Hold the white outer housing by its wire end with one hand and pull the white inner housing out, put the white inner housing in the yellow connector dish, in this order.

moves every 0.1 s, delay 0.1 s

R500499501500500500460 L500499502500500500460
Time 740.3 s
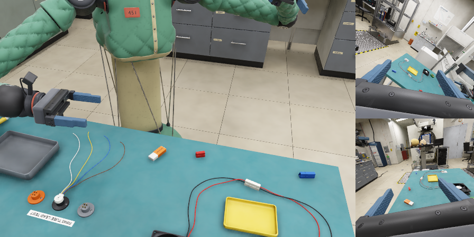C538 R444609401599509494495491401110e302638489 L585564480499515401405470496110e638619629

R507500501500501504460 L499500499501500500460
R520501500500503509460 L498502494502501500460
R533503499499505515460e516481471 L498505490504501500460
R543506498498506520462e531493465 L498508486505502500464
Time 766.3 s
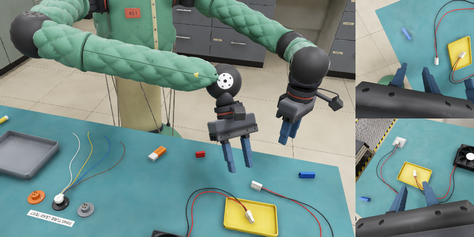C538 R538632372521581445407500463037e404569435 L575632400496600491427491433038e610613522

hold
hold
hold
hold
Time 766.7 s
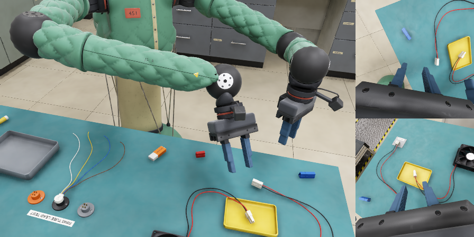C538 R538632372521581445407500463037e404569435 L575632400496600491427491433038e610613522

hold
hold
hold
hold
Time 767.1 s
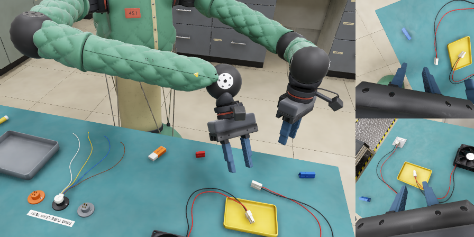C538 R538632372521581445407500463037e404569435 L575632400496600491427491433038e610613522

hold
hold
hold
hold
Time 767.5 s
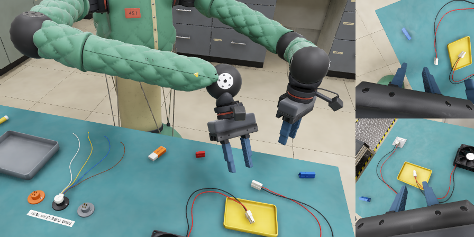C538 R538632372521581445407500463037e404569435 L575632400496600491427491433038e610613522

hold
hold
hold
hold
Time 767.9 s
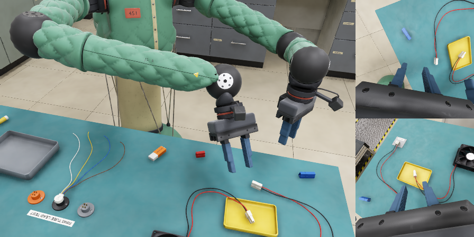C538 R538632372521581445407500463037e404569435 L575632400496600491427491433038e610613522

hold
hold
hold
hold
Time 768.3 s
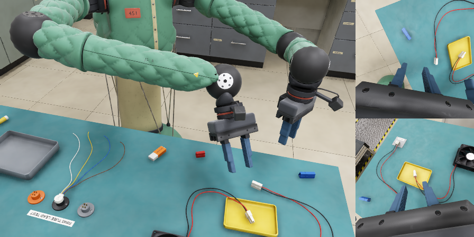C538 R538632372521581445407500463037e404569435 L575632400496600491427491433038e610613522

done
